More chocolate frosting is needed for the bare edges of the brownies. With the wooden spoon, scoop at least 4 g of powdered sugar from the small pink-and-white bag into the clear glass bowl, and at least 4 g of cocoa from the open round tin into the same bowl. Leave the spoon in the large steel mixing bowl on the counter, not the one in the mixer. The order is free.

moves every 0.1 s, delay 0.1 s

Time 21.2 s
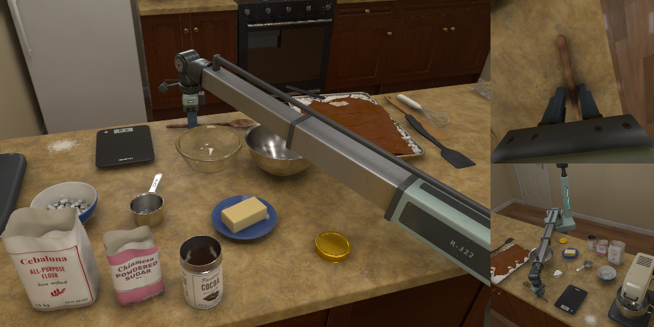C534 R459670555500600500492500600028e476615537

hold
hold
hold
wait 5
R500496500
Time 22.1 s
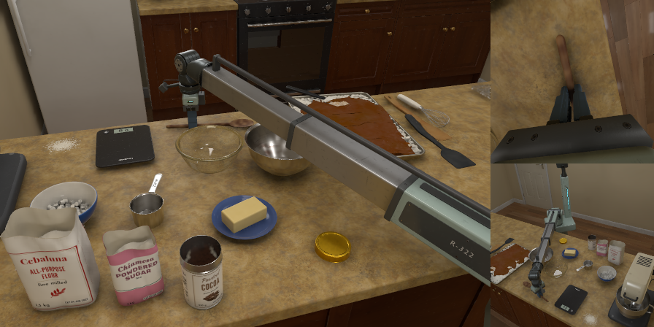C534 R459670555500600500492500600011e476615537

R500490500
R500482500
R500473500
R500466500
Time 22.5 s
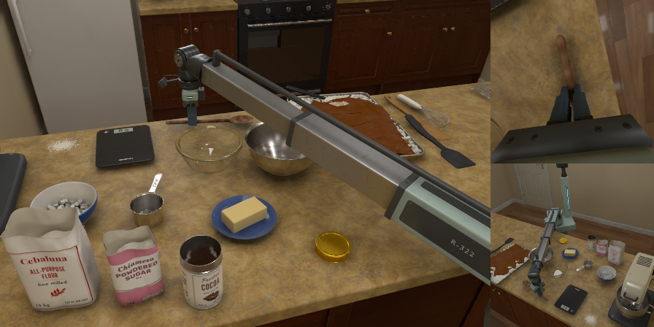C534 R459664555500600500492500600011e476612537

R500464500
R500469500
R501477499
R500488500
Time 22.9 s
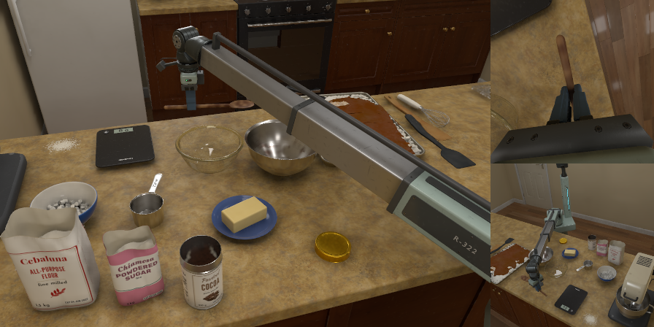C534 R459650555500600500492500600011e476599537

R500494500
hold
hold
hold
R498497495500499501500
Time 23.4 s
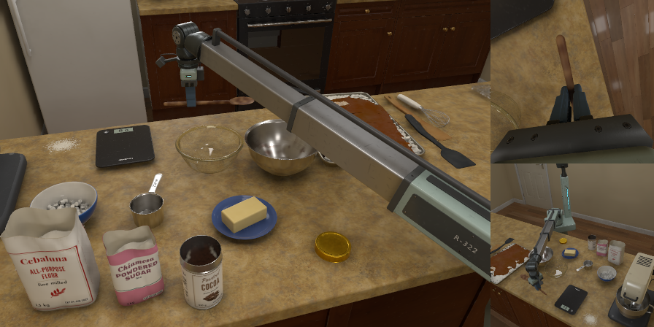C534 R459648555500600500492500600011e476596537

R496494487499499503500
R492487472499498506500
R489482459499496508500
R486477448499495510500
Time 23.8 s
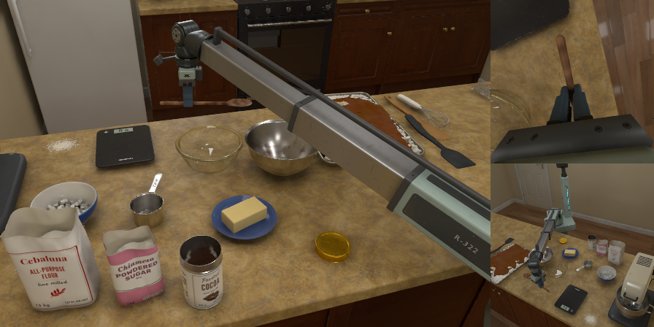C534 R456644547494600499490500599011e476593532

R485474442498494512500
R485472439498494513500
R486473439498494512500
R487472437497494512500
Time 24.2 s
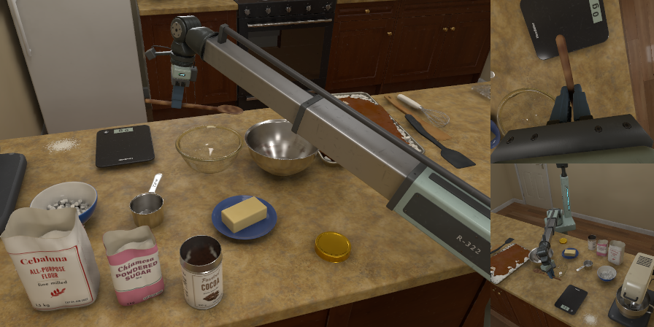C534 R450634522477597496482500598011e480585512

R489472438496494512500
R489472437496494513500
R490472437496494513500
R492472437496494513500
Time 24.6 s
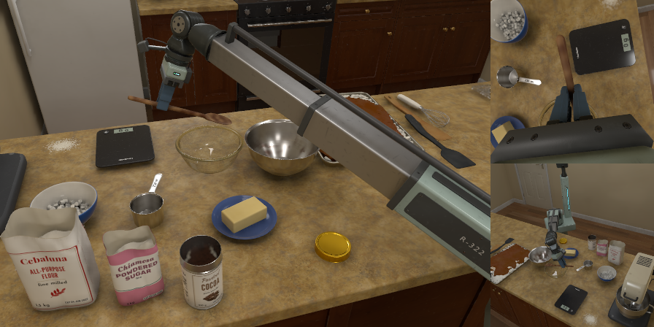C534 R445622496461592489473500596011e485578490

R493471437496494513500
R494473438495493513500
R495473436494493514500
R495472436494493514500
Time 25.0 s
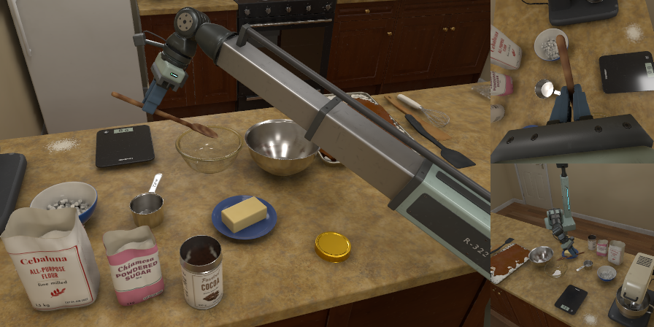C534 R442610470446582479464500593011e491573470

R496472436494493514500
R497472436493493514500
R499472435492492514500
R499474435492492514500
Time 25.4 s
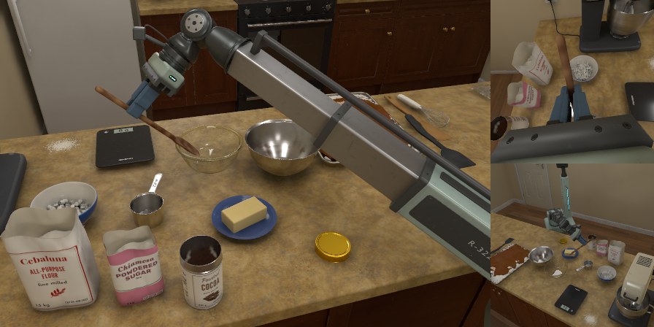C534 R440598442433566467455500589011e498570452

R500474435492492515500
R500475434491492515500
R501475434489491516500
R500476432488491516500
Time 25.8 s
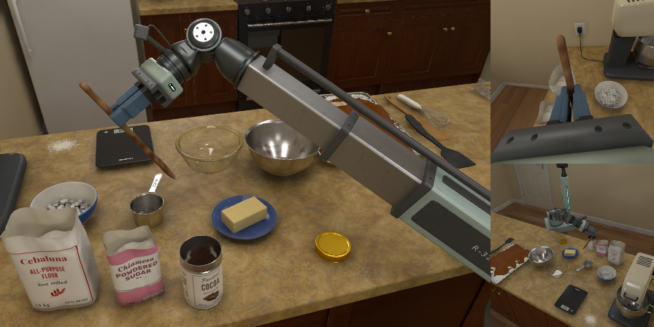C534 R440587414426546451445500584011e503571434

R500477433488491516500
R500481439488491514500
R500484446489491513500
R500490462492494510500
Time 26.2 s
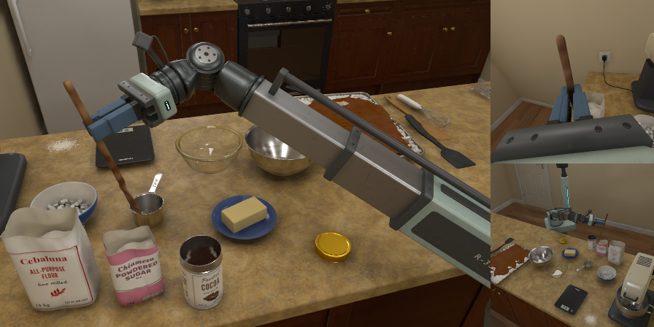C534 R440578387426520436435500576011e504576418

R500495481495497505500
R500498492
hold
R500500500500500501500
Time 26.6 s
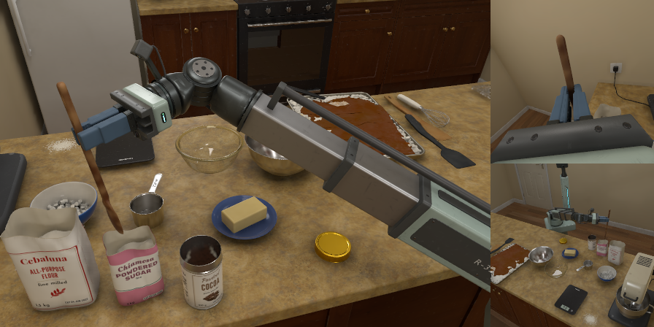C534 R440576379428511432431500573011e503580411

hold
R500500500500500500500
hold
R500503500
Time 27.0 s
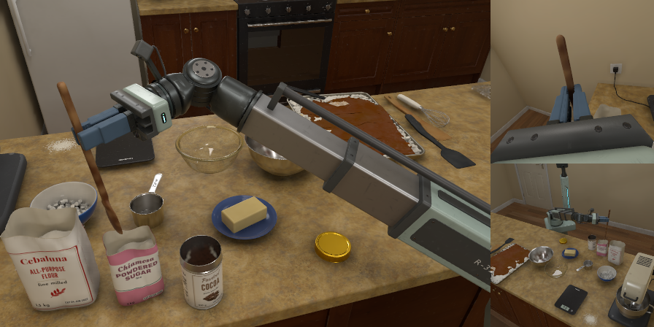C534 R440576379428510432431500573011e503580411

R500506501
R501512501499500501500
R501519502498500502500
R501525502498500502500
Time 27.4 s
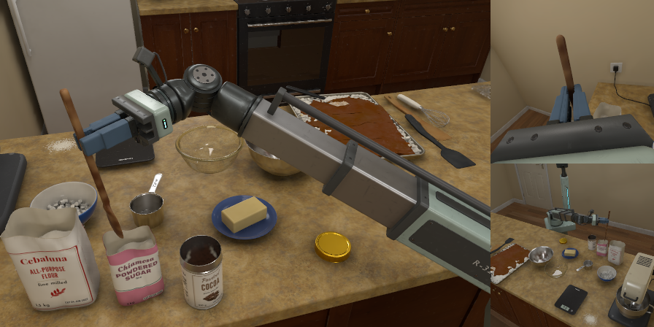C534 R440580380428509432431500573011e504583411

R501528502498500502500
R501530502
R501532502
R501532501500500500500
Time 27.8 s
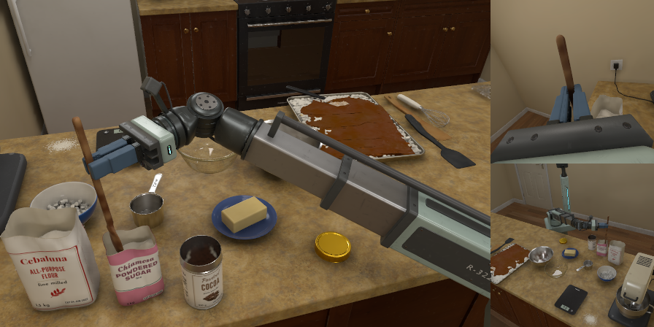C534 R441592380427506431431500573011e505595412

R500532500
R500532500
R500531500
R500527499501500499500
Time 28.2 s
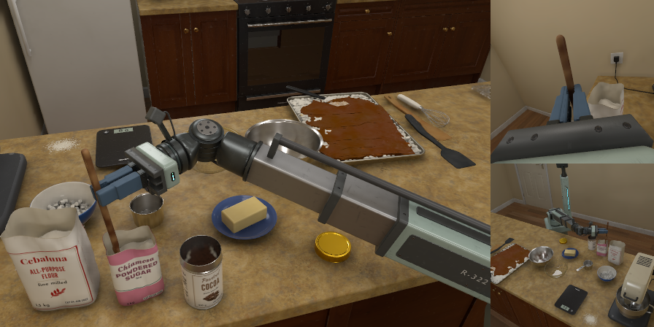C534 R441606380427506431431500573011e505607412

R499522497503500497500
R498515495506500494500
R497509493507500492500
R497506492508500491500
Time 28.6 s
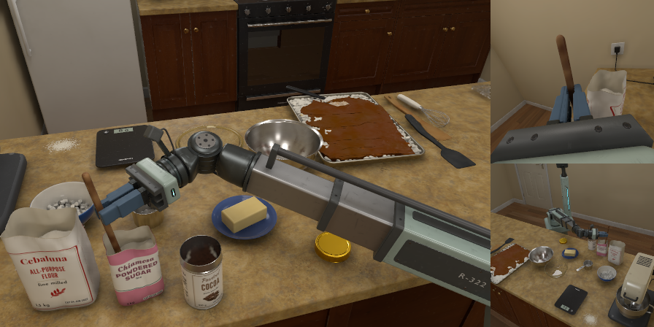C534 R440614379428514432431500573011e505612410

R497506492509500491500
R498507492509500491500
R498507493509500490500
R498506493509500490500
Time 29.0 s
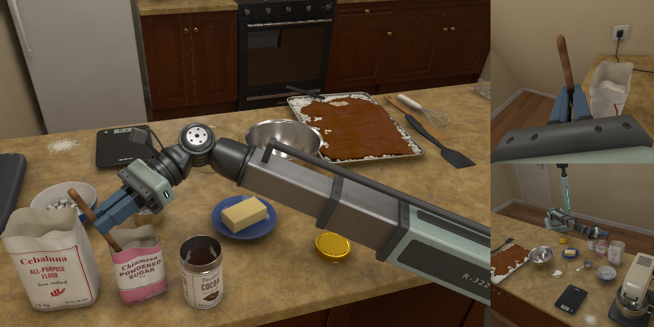C534 R439617376431531435431500573011e502606406

R496504493509500491500
R495500493508500492500
R494497492507500492500
R493494491507500492500
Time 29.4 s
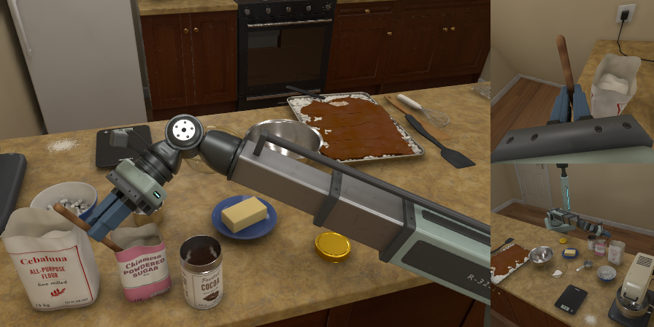C534 R437618373436547440431500573011e498599402

R491493491508500492500
R488495489510500490500
R486497486511500488500
R484500486512500487500
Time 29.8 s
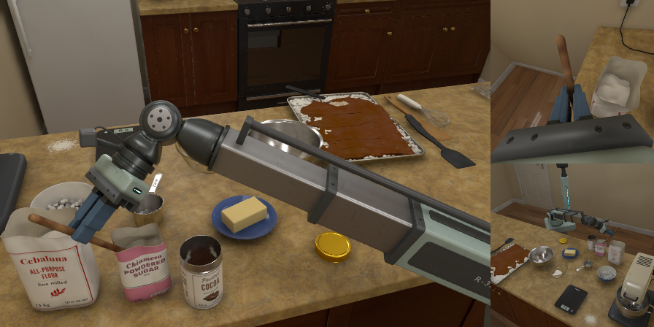C534 R433615368443563447431500573011e490589395

R482503486513500486500
R482507486513500486500
R483510487513500486500
R485512488513500487500
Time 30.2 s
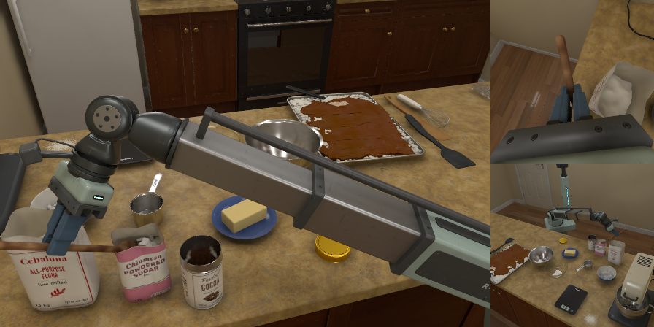C534 R426617362458581460432500573011e475580384

R486511489512500487500
R490504492510499490500
R493495495507499493500
R496484497504500496500
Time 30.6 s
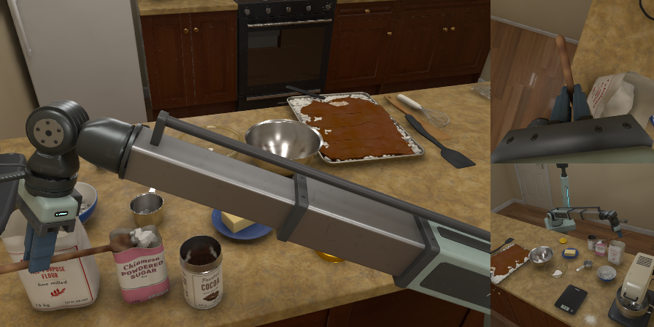C534 R420620358473593474431500572011e461577373

R497479499502500498500
R498483499
R499490499
hold
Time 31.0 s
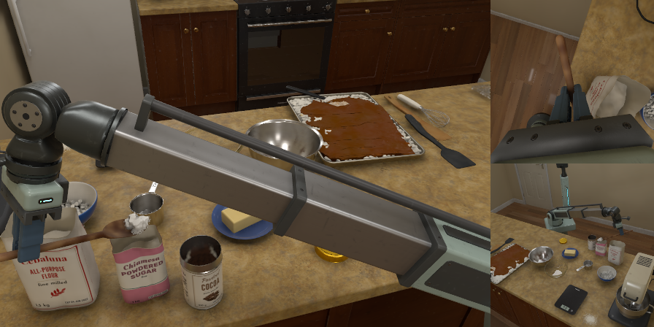C534 R419613358475594477431500572011e457569370

hold
hold
hold
hold
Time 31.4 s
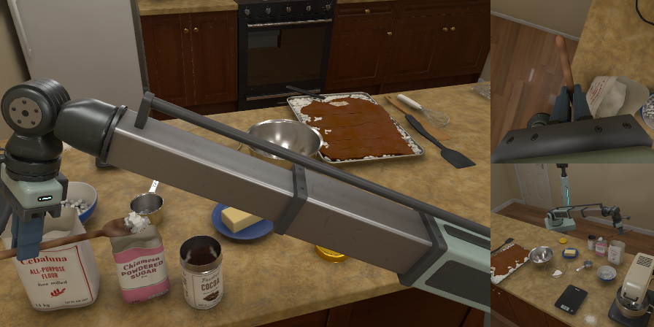C534 R419613358475594476431500572011e457568370

hold
hold
hold
R500499505
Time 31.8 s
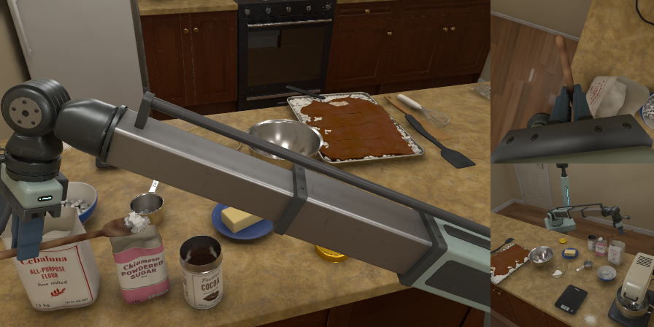C534 R419613358475594476431500572011e457568370

R502499511
R505499523
R508499535
R510499546
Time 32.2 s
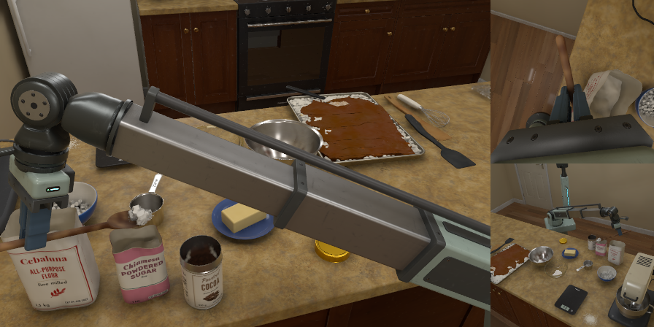C534 R421613365475594476431500572011e458568374

R511500550
R511501550
R511502551
R511503551
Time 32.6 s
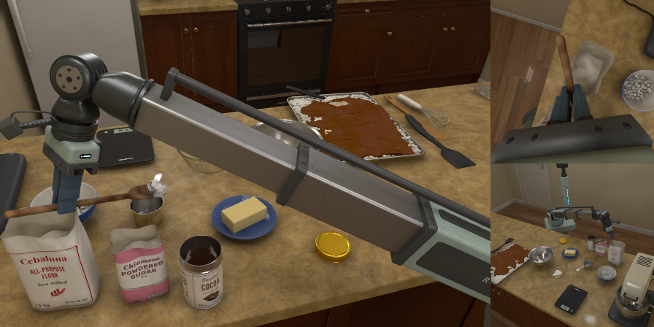C534 R425613385475594476431500572011e462568392

R511504552
R511504550
R511504551
R511505550
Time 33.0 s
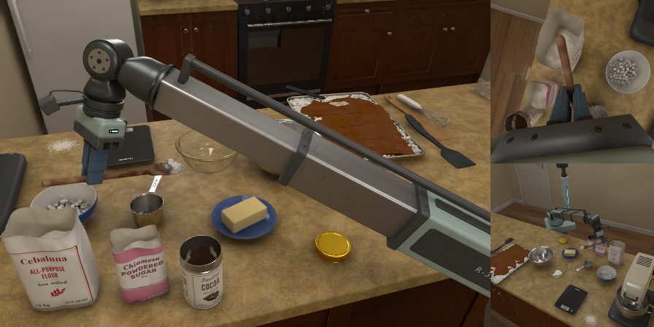C534 R430614407475594476431500572011e466569412

R511506552
R510506550
R511507552501501499500
R511508551
